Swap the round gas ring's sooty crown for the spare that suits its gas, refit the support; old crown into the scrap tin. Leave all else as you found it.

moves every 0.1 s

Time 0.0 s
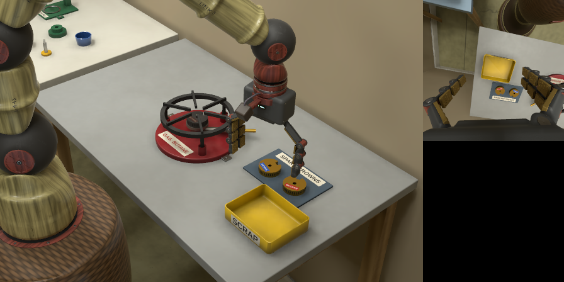C537 R529704501499600500421499561132e443577489

R498498500500500500460
R495499509500501500460
R490500524500502500460
R484501540500502500500
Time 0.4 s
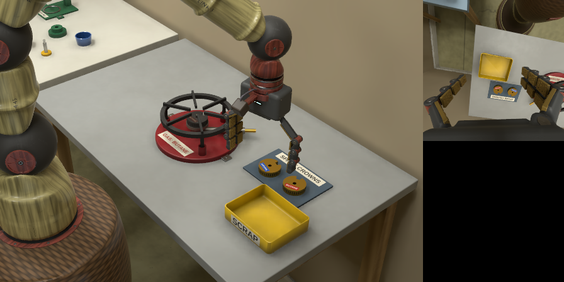C537 R527705507499600500422499563128e442577490

R480501551500503499460
R478501556501503499460
R478501556501503500500
R479501555501504501500
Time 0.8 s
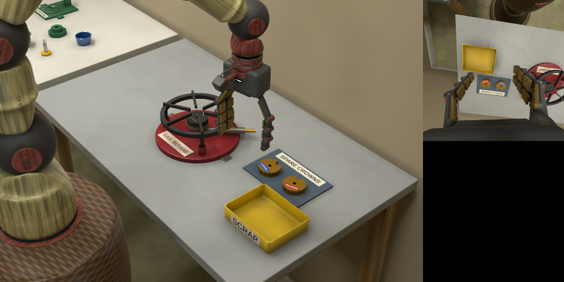C537 R519706529500600499425501566094e439577496

R479502556501504500500
R478502556502504500500
R478502556502503500500
R478502556501503501500
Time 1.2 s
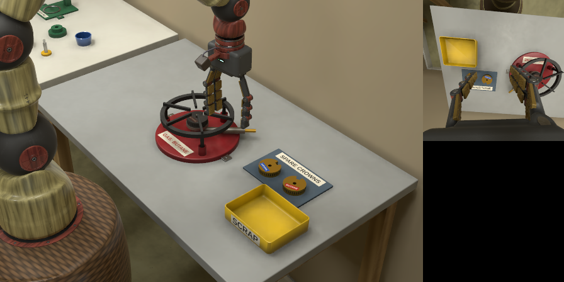C537 R511707552500600499428501570085e439578503

R479502556501503501500
R479502556501504500500
R479503556502504500500
R479504556502504500500
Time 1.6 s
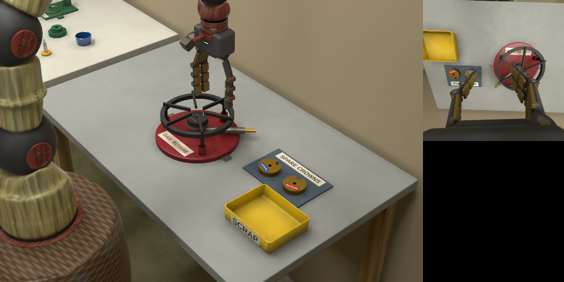C537 R502709575500600499432501574085e440580513

R479506555501504500500
R480508555501503500500
R480512554501503501500
R483516546502503501500
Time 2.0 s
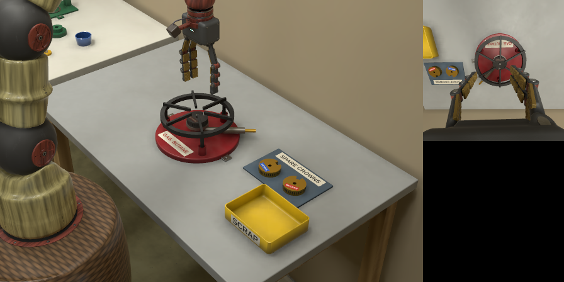C537 R494714598500600498436501577085e442585526

R487520533502503500500
R493516518
R498507506
hold
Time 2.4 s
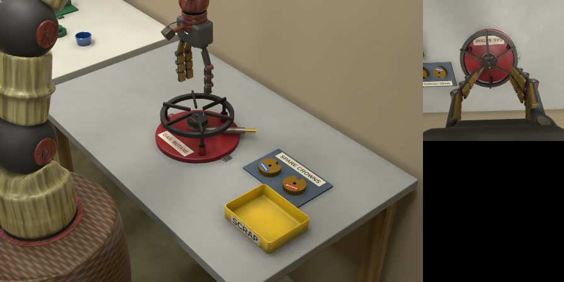C537 R491719605501600499438501578085e443589533

R501498498
hold
hold
hold
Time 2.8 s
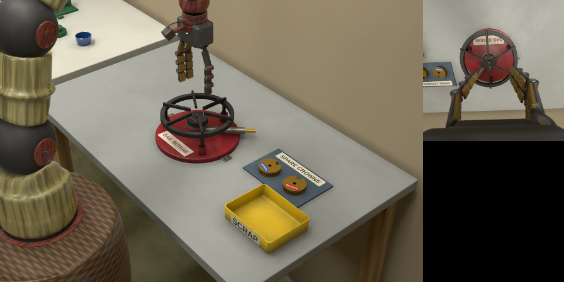C537 R492719605500600500438500578085e443589533

R501497498
hold
hold
hold
R499500498
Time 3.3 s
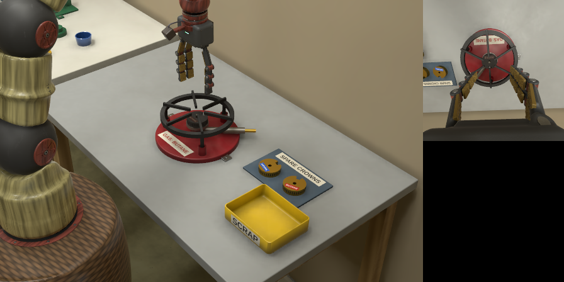C537 R492719605500600500438500578085e443589533

R496510494
R493523489
R494536490500500501500
R498541495
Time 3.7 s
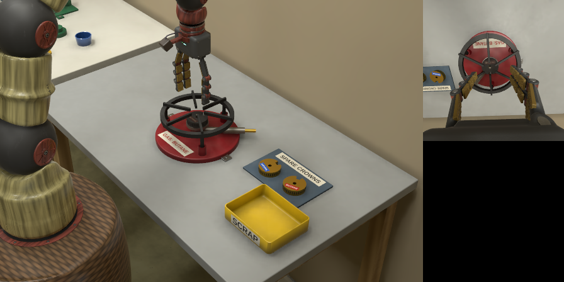C537 R490728602500600500438500578085e445591534

R501535499
R500525499
R499510499
R499502497
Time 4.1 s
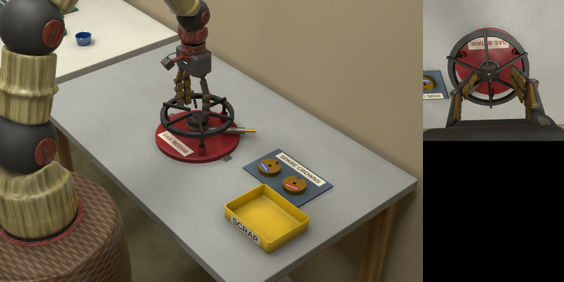C537 R490739602499600500438500578085e448596539

hold
hold
R500499499500500500469
hold
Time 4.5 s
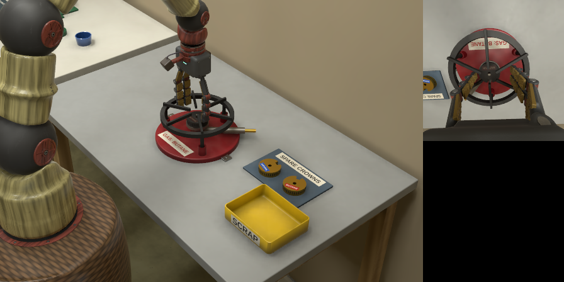C537 R490739602500600500438500578085e448596539

hold
hold
hold
hold
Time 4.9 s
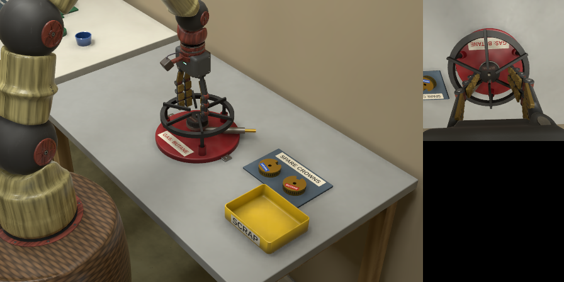C537 R490739602500600500438500578074e448596539

hold
hold
R500497499
R500488499
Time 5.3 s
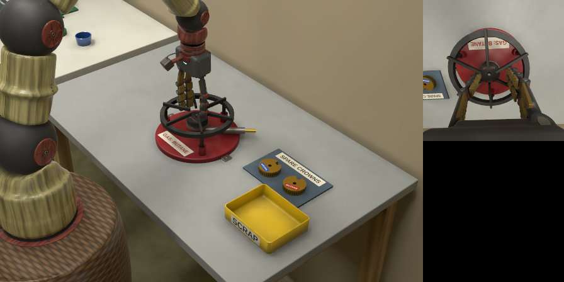C537 R490739602500600500438500578065e448596539

R499476499
R498460501
R493452504
R480452514
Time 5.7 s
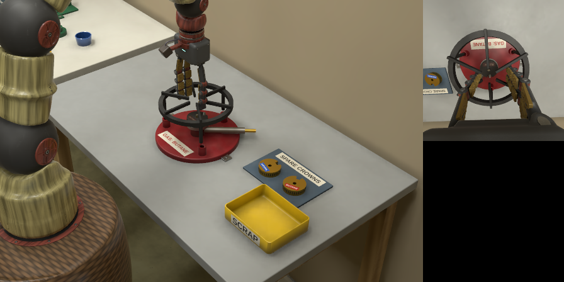C537 R488728603499600500438500578065e444591534

R468462524
R458476533
R454488537
R453495536
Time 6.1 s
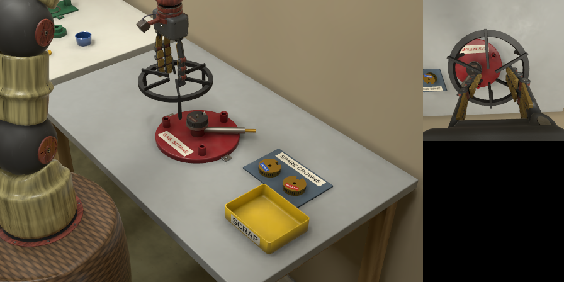C537 R475718613500600499438500578064e436589536

R454495535
R454495534
R453496534
R454503534
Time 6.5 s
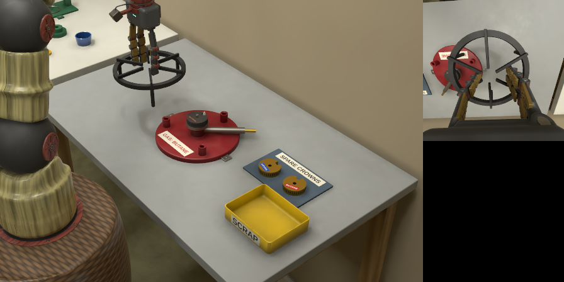C537 R454718629500600499438501578064e429591544

R457512533
R466526526
R476536518
R487536508
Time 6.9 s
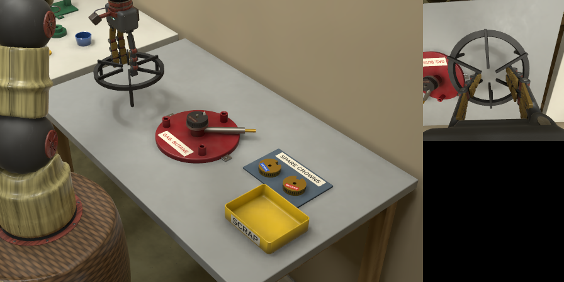C537 R440729641500600499438501578064e424599555

R495526503
R500511499
R501501498
hold
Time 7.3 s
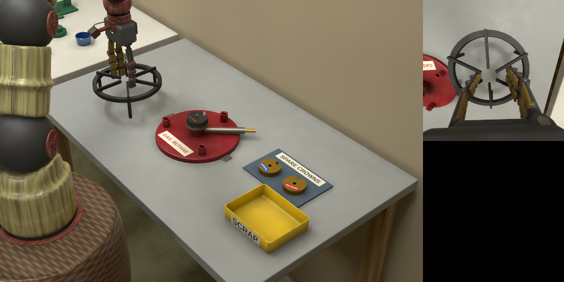C537 R438738642500600500438500578064e424603559

hold
R500502499
R500508499
R500511498
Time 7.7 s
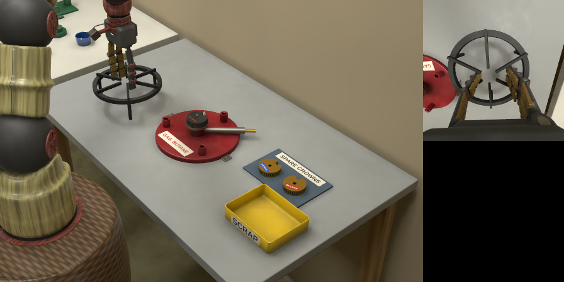C537 R438739642500600500438500578064e424604560

R500507499
R500501498
hold
R500497498500500500500
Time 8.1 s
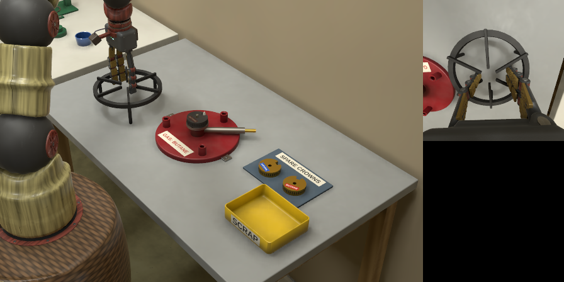C537 R438742642500600500438500578064e425606561

hold
hold
R500500498500500500521
hold
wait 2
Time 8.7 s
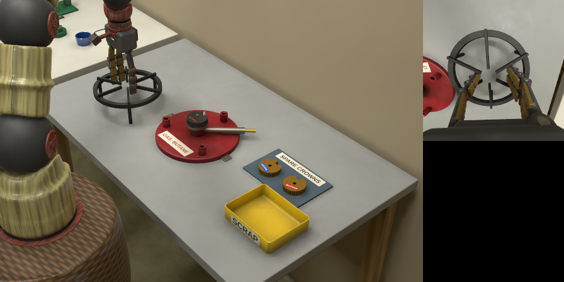C537 R438743642500600500438500578072e425606561

hold
hold
hold
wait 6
R501497498
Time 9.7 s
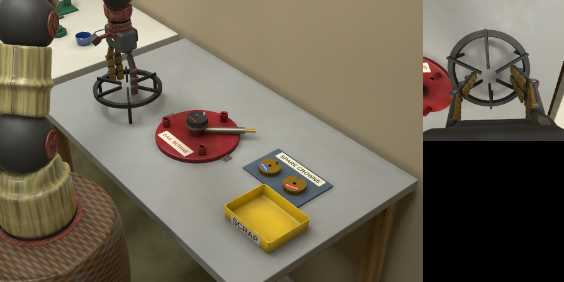C537 R438743642500600500438500578085e425606561

hold
hold
hold
R500483498
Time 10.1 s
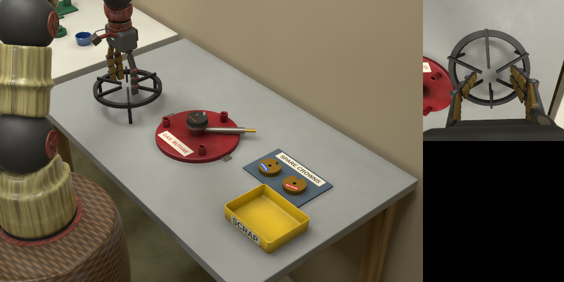C537 R438743642500600500438500578085e425606561

R502468497
R511457490501498500500
R523461479500497500500
R536471471500497500500
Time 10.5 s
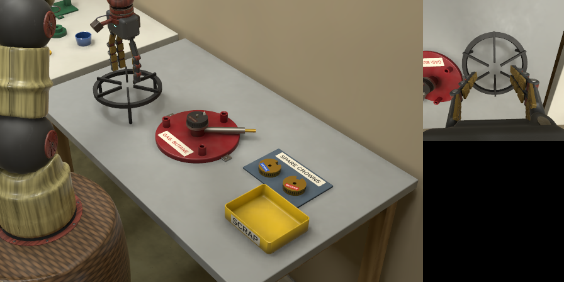C537 R443729638500600501436499577085e426598553

R543484466499497500500
R546494464499496500500
R545498464499496500500
R545499463499496499500
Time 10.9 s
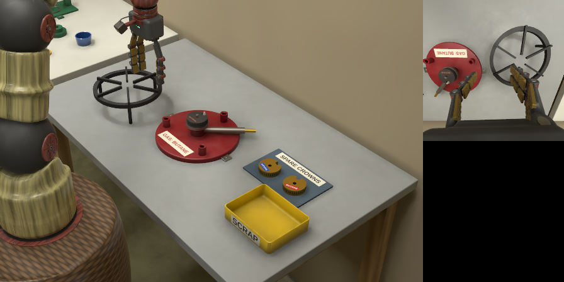C537 R460725624499600500432499573085e433593544

R545499463500496499500
R546499463500496499500
R546501463499496499500
R545507464499497499500
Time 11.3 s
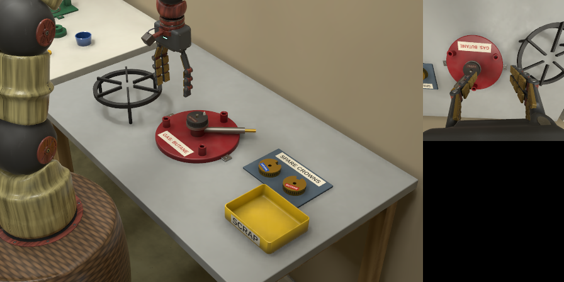C537 R476726612499600500429499570085e440591537

R541516467499497499500
R529528476499497499500
R516536487
R505534495500499499500
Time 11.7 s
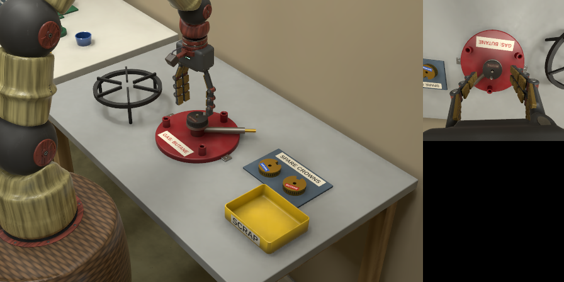C537 R491736600499600499425500567085e448595537

R501524498
R499510499
R499502498
hold
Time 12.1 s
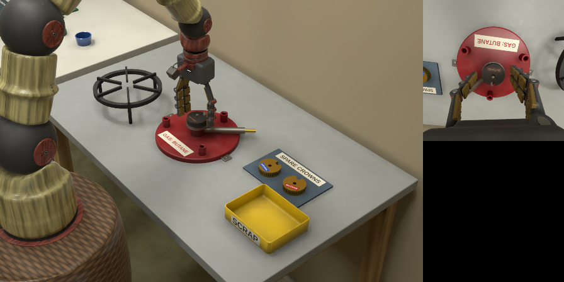C537 R491743600500600499425500566085e449598539

hold
R501499499500500500461
hold
R500498499
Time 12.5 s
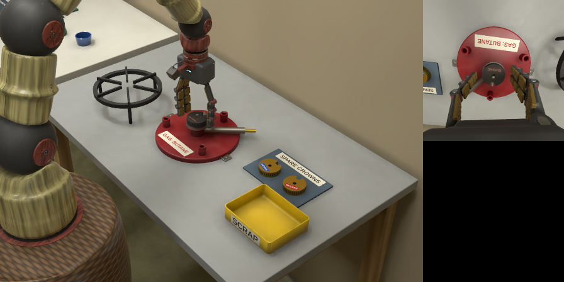C537 R492743600500600499425500566085e450598540

hold
hold
hold
hold
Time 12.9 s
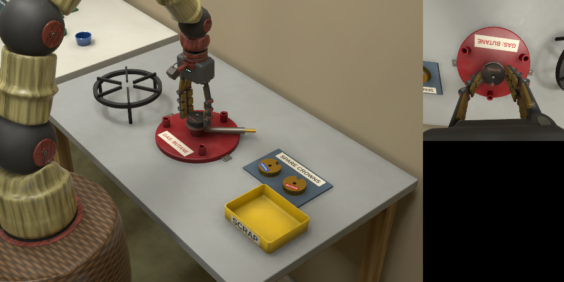C537 R491743600500600499425500566059e449598540

hold
hold
hold
R500497498
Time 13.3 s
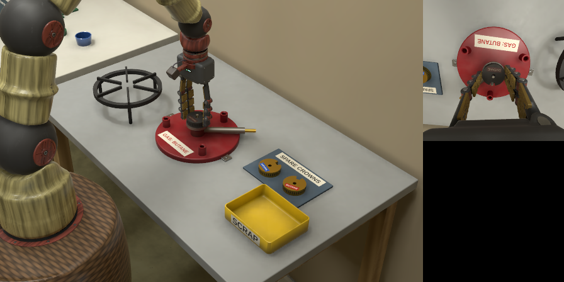C537 R491743600500600499425500566057e449598540

R500488498
R501477497
R503468493500499500500
R507466484
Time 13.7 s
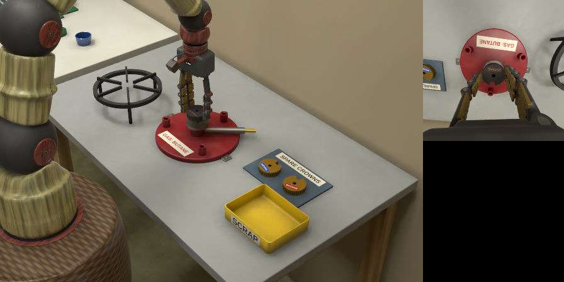C537 R492736599500600499425500566057e447594536

R515473469500498500500
R521483456500498500500
R525493449500497500500
R526496448499497500500
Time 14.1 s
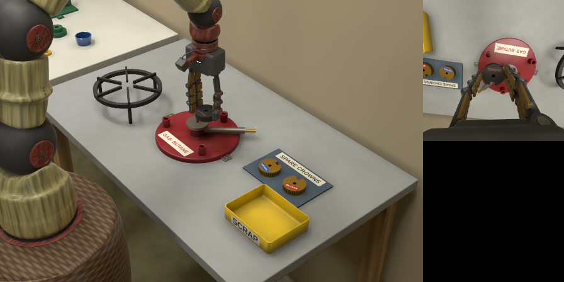C537 R499728584500600501423500564057e447588525

R525498448499497500500
R525498448499498499500
R525499448499498499500
R525499448499497499500
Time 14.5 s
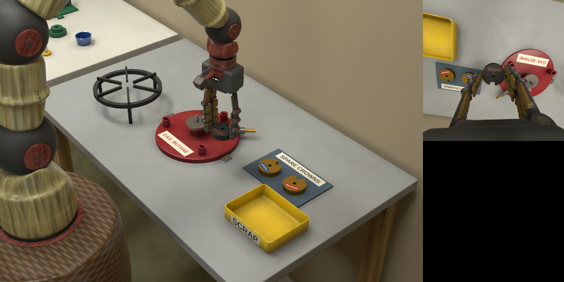C537 R509728563500600500421500561057e450586515

R525499448499497500500
R525499447499497500500
R525499447499497499500
R525499448499497499500
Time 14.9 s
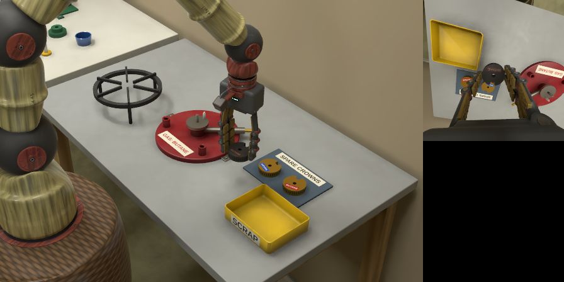C537 R518728545499600501418499558057e453586507

R524500448
R524503449499498499500
R523512452499497499500
R520522458499497499500
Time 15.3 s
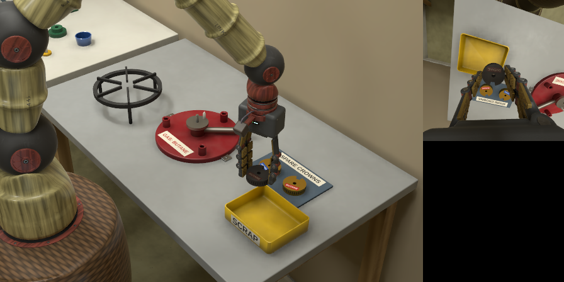C537 R529730522500600501416499554057e458587499

R513529471499498500500
R507528485499498499500
R501518495
R499506499
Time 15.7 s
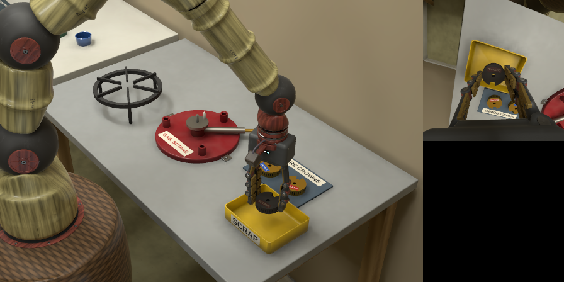C537 R533742514500600500415500552057e467592498

hold
hold
hold
R499499500
